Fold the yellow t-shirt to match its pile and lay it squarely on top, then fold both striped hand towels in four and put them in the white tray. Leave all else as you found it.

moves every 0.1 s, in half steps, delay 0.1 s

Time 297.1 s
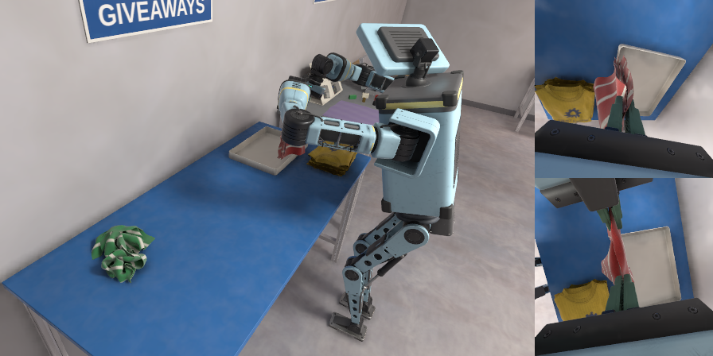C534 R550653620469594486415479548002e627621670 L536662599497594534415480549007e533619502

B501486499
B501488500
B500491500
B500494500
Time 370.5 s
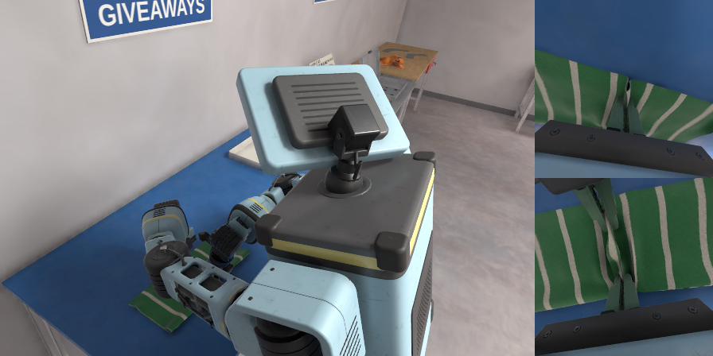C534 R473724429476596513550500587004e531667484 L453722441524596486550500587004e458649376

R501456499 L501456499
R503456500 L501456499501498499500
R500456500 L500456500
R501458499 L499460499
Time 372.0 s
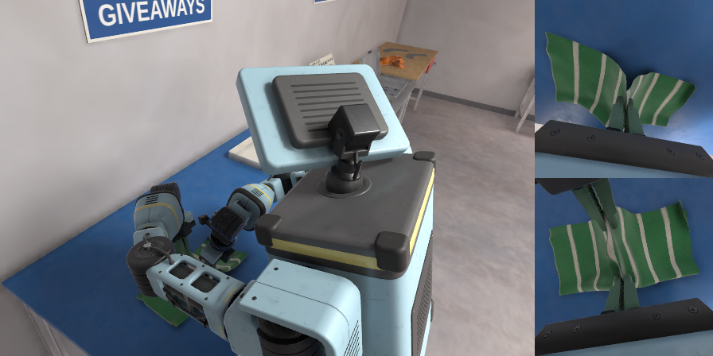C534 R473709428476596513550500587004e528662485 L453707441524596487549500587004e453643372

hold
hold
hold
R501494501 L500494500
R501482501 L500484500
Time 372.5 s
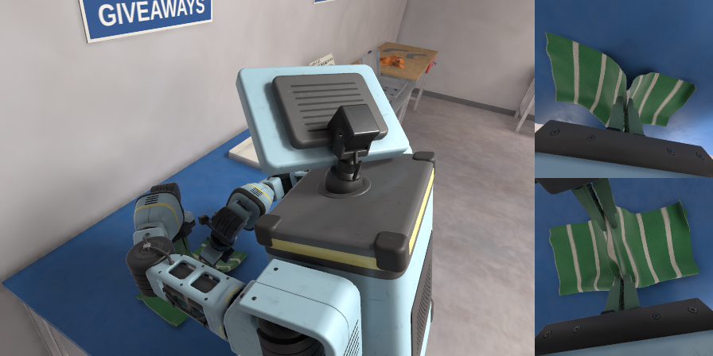C534 R473709428476596513550500587004e528661486 L453707441524596487549500587004e453643372

R501466499 L499466501
R501450499 L500450500e491468498
R501432499501498499500e482460505 L499434499e487460496
R501420501e474434514 L499424499
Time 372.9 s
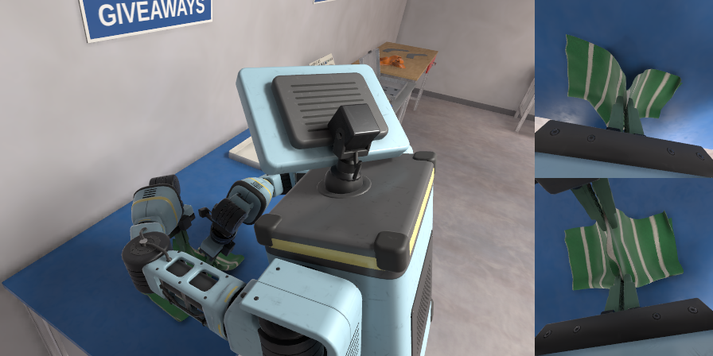C534 R473700429476596513550501587004e527658486 L453698441524596487549500587004e451640372

R503424500e474418517 L499426499
R501428501500498500500e480412517 L497430497500498500500
R501440501e487422515 L497440497500496500500
R503450503500496497500e493448510 L497450497500496500500
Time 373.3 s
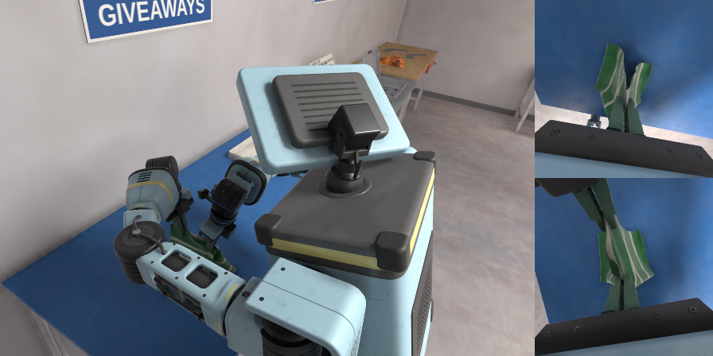C534 R473682429475596513548500588004e521638490 L452681440525596487548499588004e449630370

R500456506500492497500e500468508 L494458497500492500500
R499460507500486500500e506476511 L491460495500486503500
R499466510501480501500e509480516 L491466492500480503500
R498468514501474501500e514480520 L490468491501474501500
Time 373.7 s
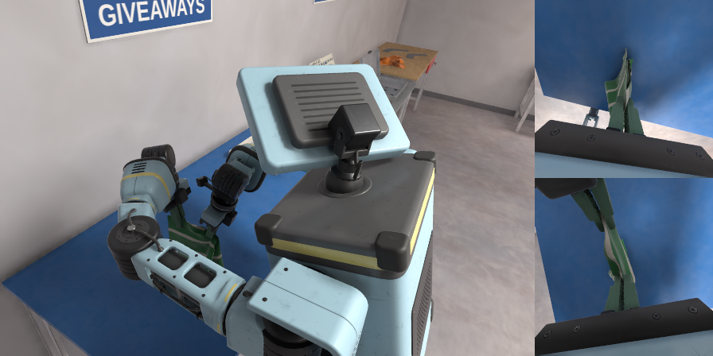C534 R473675430475596511541500591004e521633491 L452674439525596489541500591004e448627369

R497470516501470501500 L487470491501468501500
R495470514503468503500 L485470489501466501500
R495476514503466503500 L485476489503466503500
R494478516501464501500 L485480489503464503500
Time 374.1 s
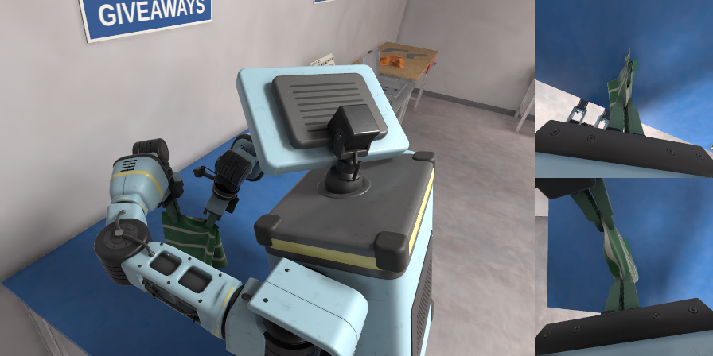C534 R472668433471595507520499598004e525629495 L449667437526597496520499598004e444624364

R494482516501464501500 L487482491503464503500
R492484517504468501500 L487484491502466504500
R492488515504470501500 L488488492502468504500
R491490513504472501500 L490490491503470503500e490490475
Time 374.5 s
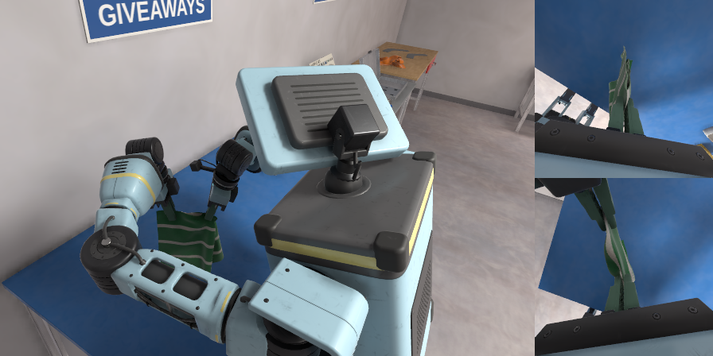C534 R470664437468595501495498600004e529628499 L447663435524597504495497600004e441623357

R492492512506474500500 L491492492503472503500
R491492513506474500500 L490492493503474503500
R491494513504474498500 L490496493503474503500
R489494515504474501500 L491496492503472503500
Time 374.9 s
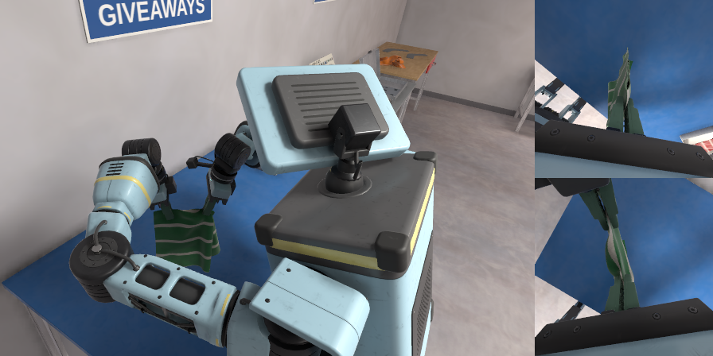C534 R468662439468595497475494597004e531626501 L445661434521597511476495597004e440622352

R488494513504474501500 L493494493503472503500
R488494513506474500500 L491494492504472501500
R487494515506474500500 L491494495506472503500
R484494515504474501500 L493496493504472504500
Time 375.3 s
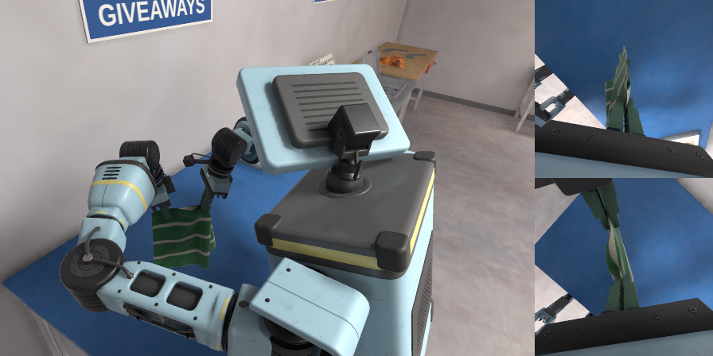C534 R465661442468594494457491590004e532626502 L444660433517597518457491590004e438622347

R484496515506472503500 L493498493503472503500
R484496515506472503500 L493496493504472501500
R484496515506472503500 L493498493506472503500e494494476
R483496517507472501500 L494498495506470503500
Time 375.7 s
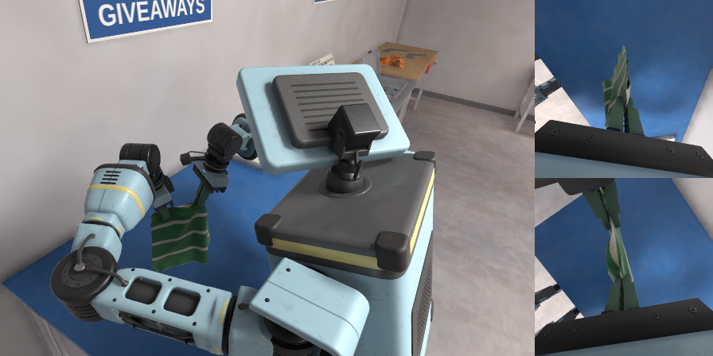C534 R462660445468594490440487579004e533625502 L443659431512596524440488579004e437622343

R481498515507472501500 L494498495506470503500
R481498515506474503500 L494498495504472504500
R481498515506472503500 L494500495506472503500
R480500517507472501500 L496500496506472503500
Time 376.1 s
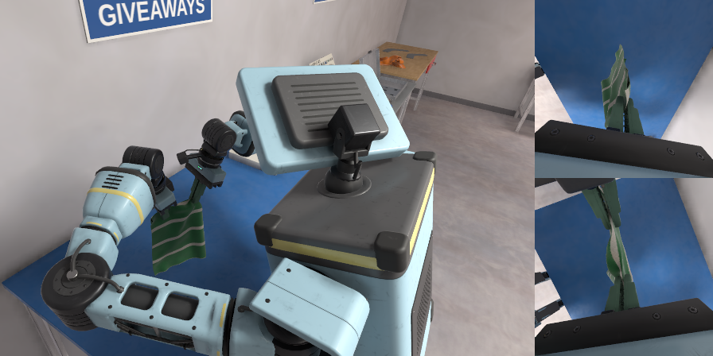C534 R457659448468594487423483562004e533625502 L442658431504595531424483562004e436621337

R482500514507476501500 L497500495506474503500
R485500511504482501500 L497502495503480503500
R491500508503488500500 L497502497501486501500
R493502507503494500500 L497502497501490501500
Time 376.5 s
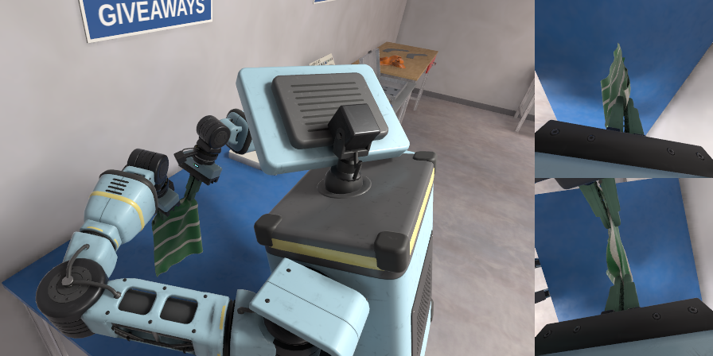C534 R454659450469594485416480550004e532625501 L442658430498594534416480550004e436622335

hold
hold
hold
R500502503501500499500
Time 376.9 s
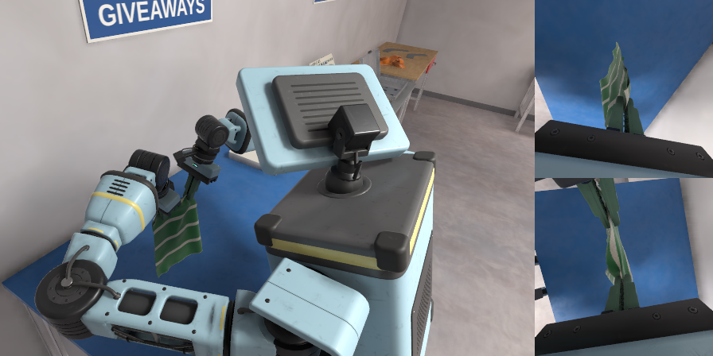C534 R453659450469594485415480549004e532625501 L442658430497594535415479548004e435622335

hold
hold
hold
R502500504 L499502499
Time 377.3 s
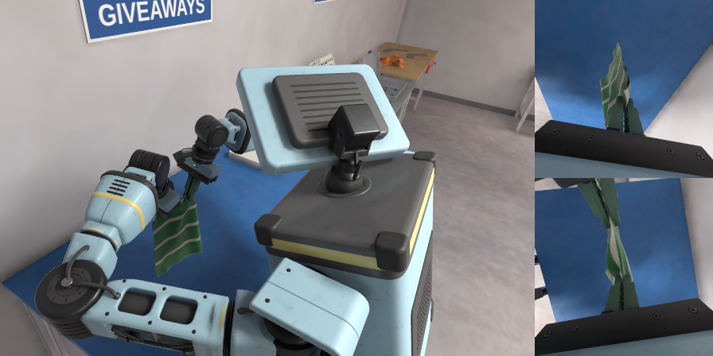C534 R453659450469594485415480548004e531625501 L442658430497594535415479548004e436622335

hold
hold
hold
B500498500
B500496500
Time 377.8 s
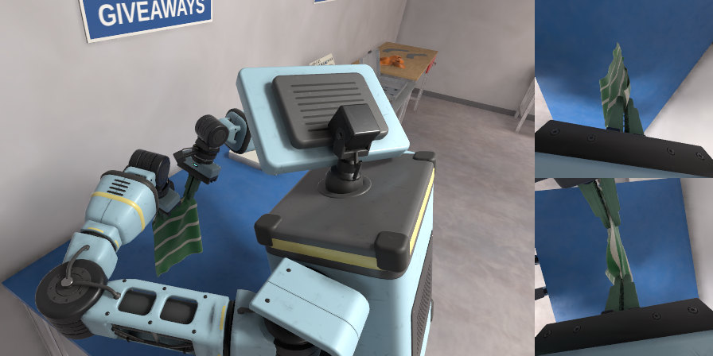C534 R453659450469594485415480548004e532625501 L442658430497594535415479548004e436622335

B500493500
B500492500
B500490500
R500502503 B500488500
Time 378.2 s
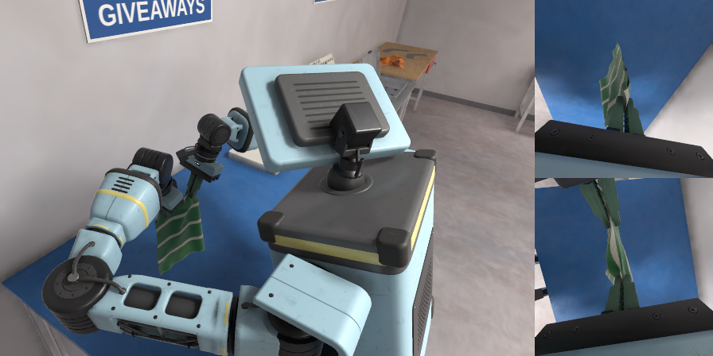C534 R455659453469594485415480548004e533625504 L444658433497594535415479548004e437622338

B500487500
B500485500
B500483500
B500481500
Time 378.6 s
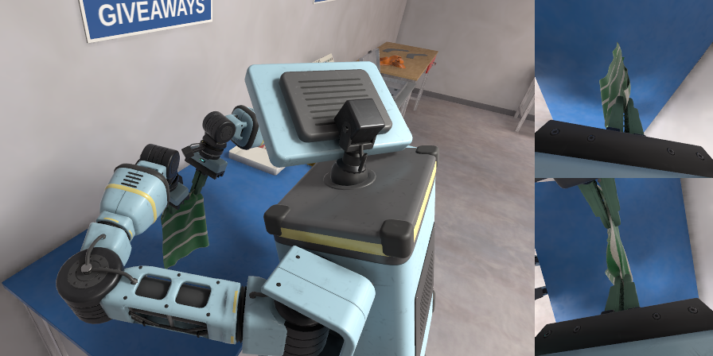C534 R458659459469594485415480548004e536625510 L447658439497594535415479548004e440622344

B500480499
B500478499
B500477500
B500475500
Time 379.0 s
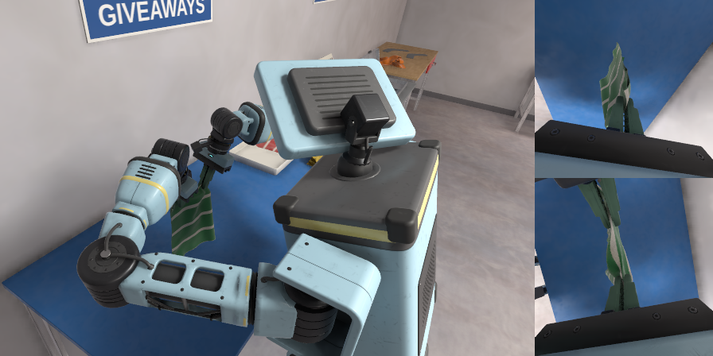C534 R462659466469594485415480549004e540625516 L451658446497594535415479548004e444622350

B499473500
B499472500
B500471500
B500469500
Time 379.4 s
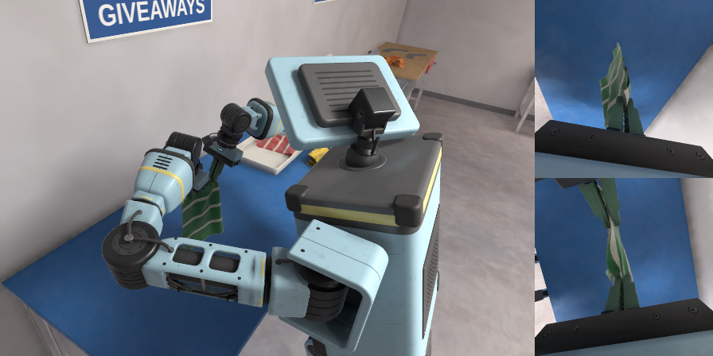C534 R468659476469594485415480548004e546625525 L457658456497594535415479548004e450622359

B500468500
B500467499
B500466499
B500465500
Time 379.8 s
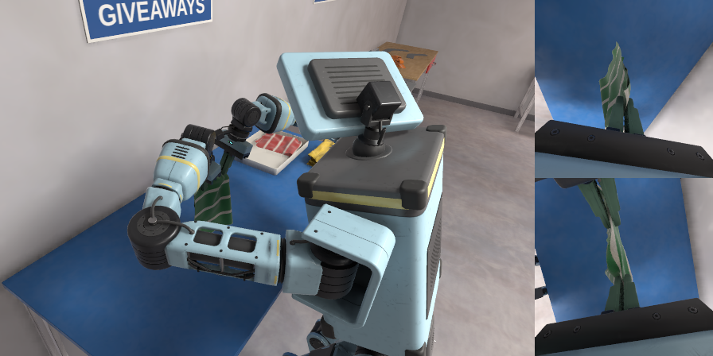C534 R476659490469594485415480549004e555625541 L465658470497594535415479548004e458622374

B500464500
B500463500
B500462500
B500461500
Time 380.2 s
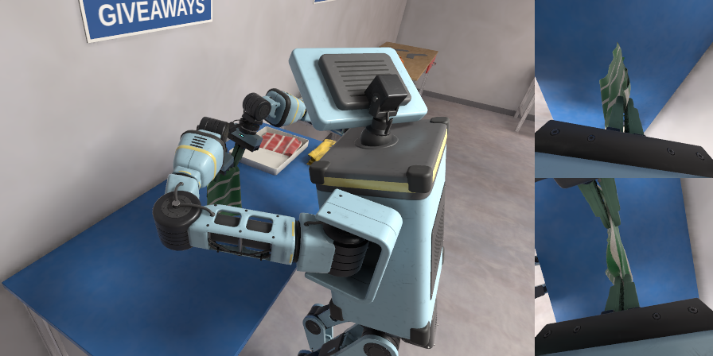C534 R483659502469594485415480549004e561625551 L472658481497594535415479548004e464622385

B499461499
B499460499
B500460499
B500459500
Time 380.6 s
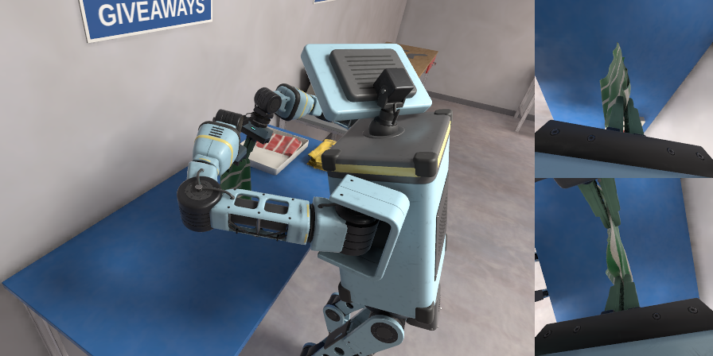C534 R492659516469594485415480549004e569625565 L480658496497594535415479549004e473622399

B500459500
B500459500
B500459500
B500458500
